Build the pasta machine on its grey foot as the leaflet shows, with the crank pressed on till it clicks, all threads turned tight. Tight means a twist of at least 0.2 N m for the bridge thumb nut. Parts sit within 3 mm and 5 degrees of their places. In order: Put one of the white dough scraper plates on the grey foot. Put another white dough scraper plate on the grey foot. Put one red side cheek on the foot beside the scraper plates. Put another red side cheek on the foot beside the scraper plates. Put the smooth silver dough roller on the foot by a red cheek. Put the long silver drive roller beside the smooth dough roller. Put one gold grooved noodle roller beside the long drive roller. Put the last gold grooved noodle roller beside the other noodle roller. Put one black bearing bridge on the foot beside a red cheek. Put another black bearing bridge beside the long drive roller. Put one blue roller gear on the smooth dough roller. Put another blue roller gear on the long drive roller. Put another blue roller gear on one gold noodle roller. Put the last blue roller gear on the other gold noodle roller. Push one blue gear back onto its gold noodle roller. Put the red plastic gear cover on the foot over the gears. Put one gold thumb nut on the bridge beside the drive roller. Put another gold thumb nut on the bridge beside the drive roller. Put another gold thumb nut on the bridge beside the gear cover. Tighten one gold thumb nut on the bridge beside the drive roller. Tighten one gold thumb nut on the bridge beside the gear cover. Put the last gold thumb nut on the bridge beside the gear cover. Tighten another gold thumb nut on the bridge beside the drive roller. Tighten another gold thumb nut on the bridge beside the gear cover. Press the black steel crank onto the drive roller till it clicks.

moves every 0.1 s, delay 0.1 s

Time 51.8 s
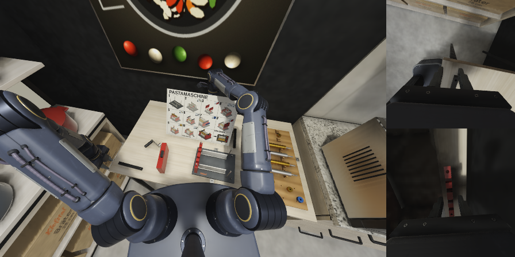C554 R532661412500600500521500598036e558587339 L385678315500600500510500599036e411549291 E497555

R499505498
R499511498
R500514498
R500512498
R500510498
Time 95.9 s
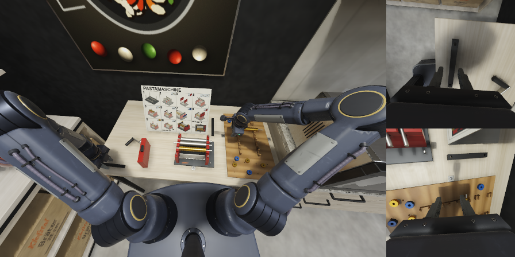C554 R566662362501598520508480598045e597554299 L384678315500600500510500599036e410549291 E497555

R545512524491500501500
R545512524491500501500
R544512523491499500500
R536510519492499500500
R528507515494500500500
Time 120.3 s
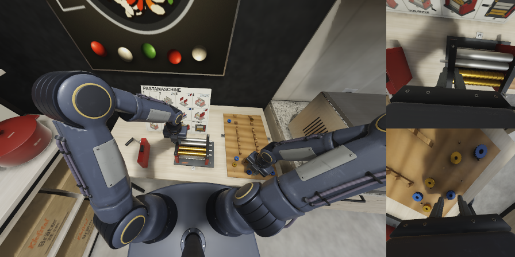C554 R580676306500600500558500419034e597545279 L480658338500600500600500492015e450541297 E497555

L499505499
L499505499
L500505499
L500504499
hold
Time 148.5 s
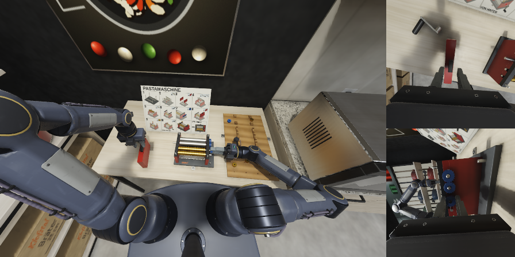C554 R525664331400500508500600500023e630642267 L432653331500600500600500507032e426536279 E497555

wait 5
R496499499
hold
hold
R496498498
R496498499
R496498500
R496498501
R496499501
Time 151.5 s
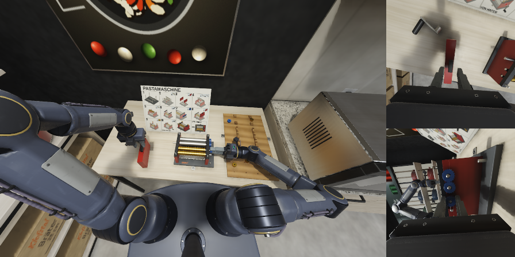C554 R525664330400500509500600500023e630642266 L432653331500600500600500507032e426536279 E497555

R496496498
hold
R496498499
R496498500
R496499501
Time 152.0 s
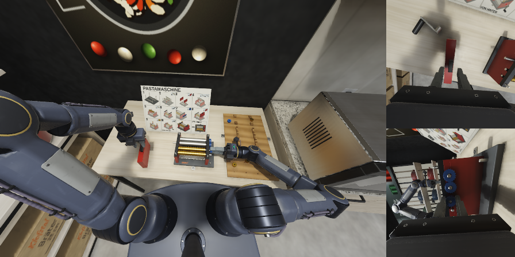C554 R525664331400500509500600500023e630641267 L432653331500600500600500507032e426536279 E497555

hold
R496500501
R496501501
R496502502
hold
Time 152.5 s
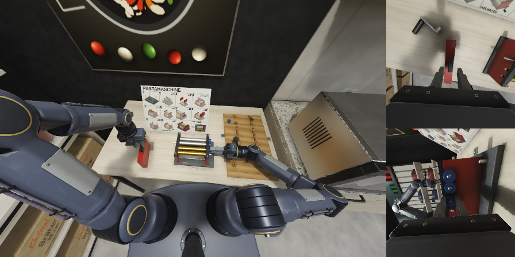C554 R525664331400500508500600500023e629642268 L432653331500600500600500507032e426536279 E497555

R497500501
R497500500
R497500499
hold
R496499499
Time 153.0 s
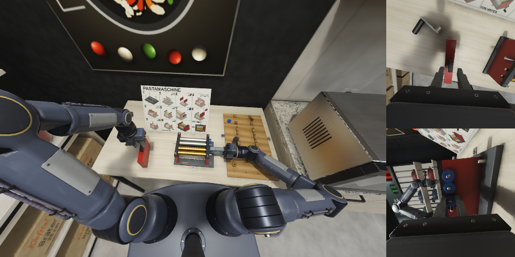C554 R525664331400500508500600500023e630642267 L432653331500600500600500507032e426536279 E497555

hold
R496501500
hold
R497502499
R497503499
hold
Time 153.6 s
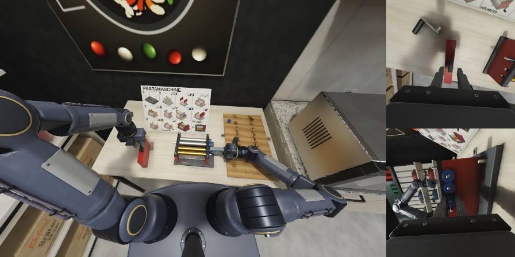C554 R525665331400499508499600500023e629642267 L432653331500600500600500507032e426536279 E497555

R496504498
R496504497
R497503497
R497501498
R497499498
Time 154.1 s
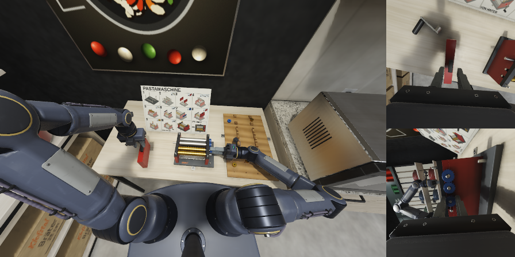C554 R525665331400499509499600500023e629643266 L432653331500600500600500507032e426536279 E497555

R496497499
R496496500
R496495500
hold
R497498499
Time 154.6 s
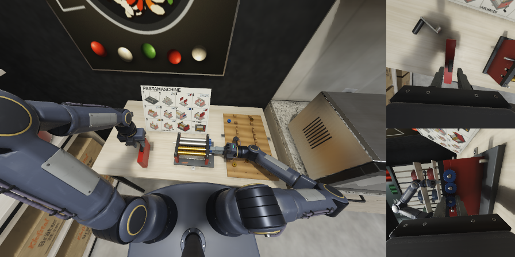C554 R525664331400501508501600499023e630641268 L432653331500600500600500507032e425536279 E497555

R496499499
hold
R496498498
R496498497
R496497497
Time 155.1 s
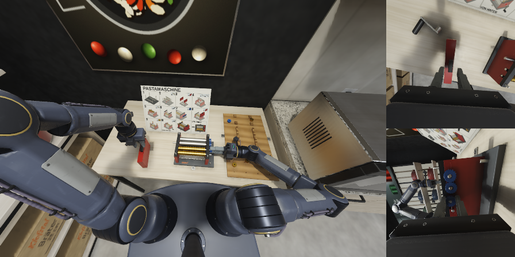C554 R525663331400500509500600500023e630641267 L432653331500600500600500507032e426536279 E497555

R496497497
R496496496
hold
R496496497
hold
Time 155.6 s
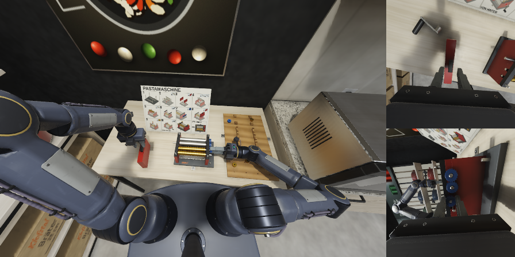C554 R525663330400501509501600499023e630640266 L432653331500600500600500507032e426536279 E497555

R495497498
R495497498
R496497499
R496497500
hold
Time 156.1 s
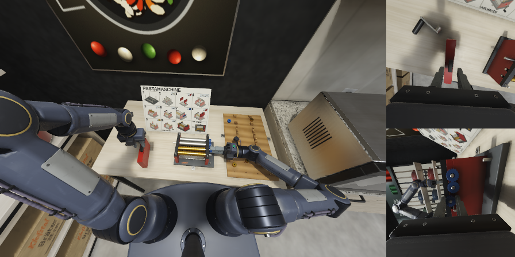C554 R525662331400501509501600499023e630640267 L432653331500600500600500507032e426536279 E497555

hold
hold
hold
R495498500501499501500
hold
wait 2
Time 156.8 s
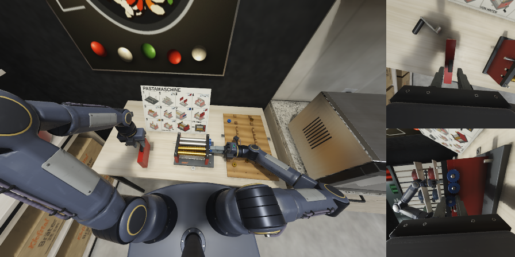C554 R525662331400500508500600500023e630640268 L432653331500600500600500507032e425536279 E497555

R495499498500499500510
R496499498
hold
hold
hold
hold
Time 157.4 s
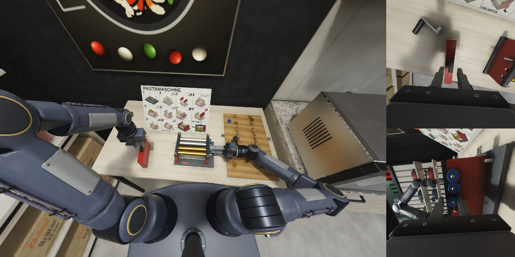C554 R524662331400500508500600500033e630640268 L432653331500600500600500507032e426536279 E497555

hold
R501499499
R511499500
R521500502500500498500
R521503510499500492500
R516505520499500486500
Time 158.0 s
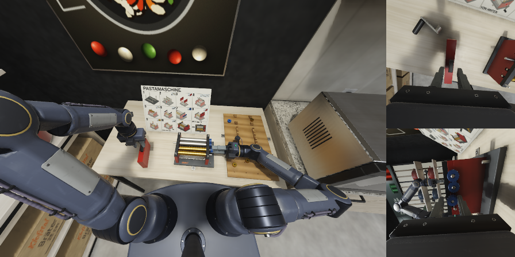C554 R530662332400503507503600500033e632635267 L432653331500600500600500507032e426536279 E497555

R512506526499500482500
R512506527499500481500
R513506526499500482500
R513506526499500482500
R513507526498500481500
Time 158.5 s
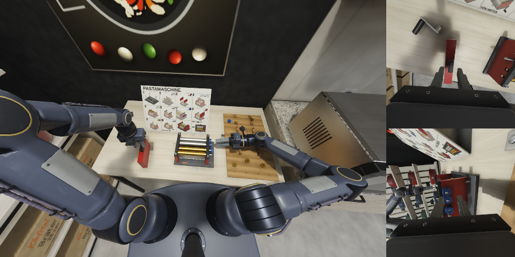C554 R537666346406534507534594498033e632614283 L432653331500600500600500507032e426536279 E497555

R513506526498500481500e489464528
R513506526499500482500
R513505525499500482500
R514505526499501481500
R514505526499501481500
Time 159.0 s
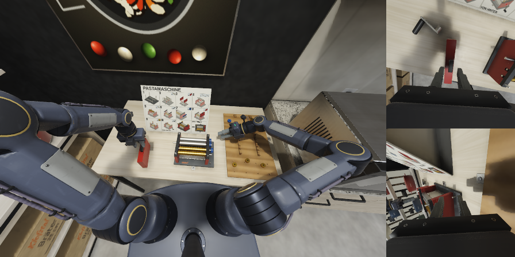C554 R544669358421561505561579495033e626599295 L432653331500600500600500507032e426536278 E497555

R515505526499500481500
R515505526499500481500
R515504526499500482500
R515504527499500482500
R516504526499500482500
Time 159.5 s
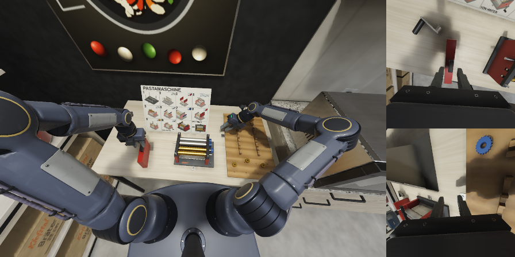C554 R553672374448586503585552493033e611584311 L432653331500600500600500507032e426536278 E497555

R516504525499500481500
R516503526499500481500e472496525
R515503526498500481500e472500524
R516503526498501481500
R515502524499500482500
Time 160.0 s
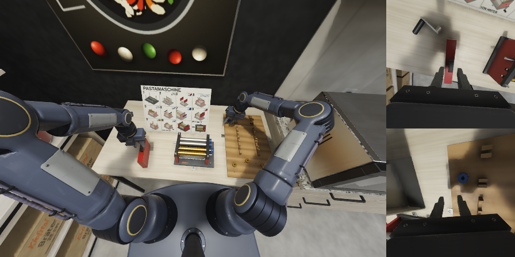C554 R561674389479598500598521492033e596582323 L432653331500600500600500507032e426536278 E497555

R512502520500500485500
R509501514500500489500
R505500507500500494500
hold
hold
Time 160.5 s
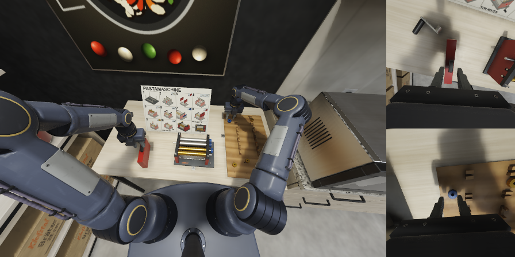C554 R566675397499600499600501492033e588584329 L432653331500600500600500507032e426536278 E497555

hold
hold
R503505499
R505511498
R504514498500500499500
R501512499
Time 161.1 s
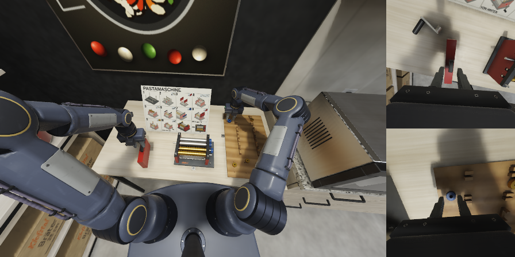C554 R568679396500600499600500492033e589586330 L432653331500600500600500507032e426536278 E497555

R500511499
R500510499
R500506499
R500501499501500500467
hold
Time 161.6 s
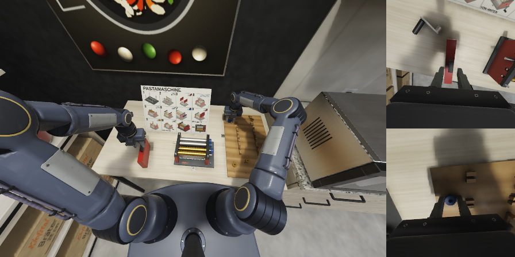C554 R568684396500600500600500492033e588588330 L432653331500600500600500507032e426536278 E497555

hold
hold
hold
hold
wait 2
R499497499
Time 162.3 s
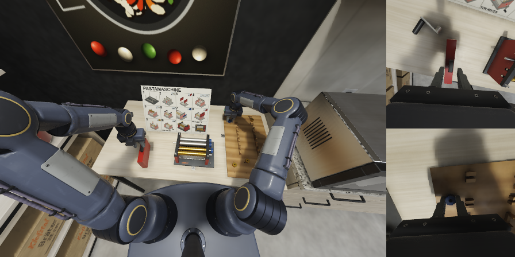C554 R568684396500600500600500492024e589588330 L432653331500600500600500507032e426536278 E497555

R499487497
R497477494500500501500
R493476487500500507500e515487486
R489483479500500514500
R487489472501501518500
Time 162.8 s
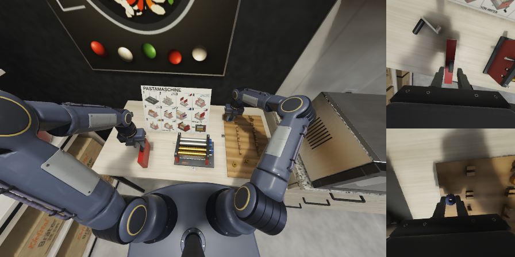C554 R565675391490600500599510492024e594582325 L432653331500600500600500507032e426536278 E497555

R485493470502500519500
R483493469502500519500
R483493469501500519500
R484493469501500519500
R484493469501500519500
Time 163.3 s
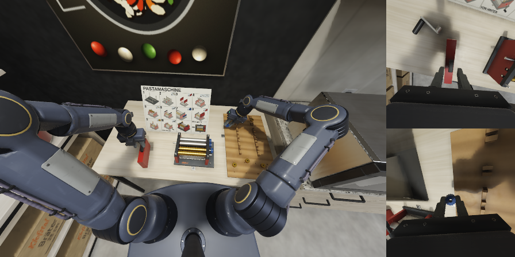C554 R556672376458591503590542493024e609581311 L432653331500600500600500507032e426536278 E497555

R484493469501500519500
R484493469501500519500e528520472
R485493469502500519500
R485492469502500519500
R484491468501500519500
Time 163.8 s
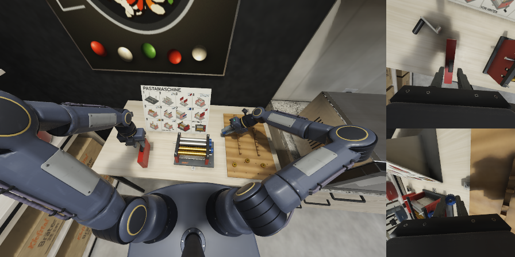C554 R548668360430571506571571494024e623589296 L432653331500600500600500507032e426536278 E497555

R485491469501499519500
R485492469502499519500
R486492469502500518500
R486491469501500518500
R486490469501500519500
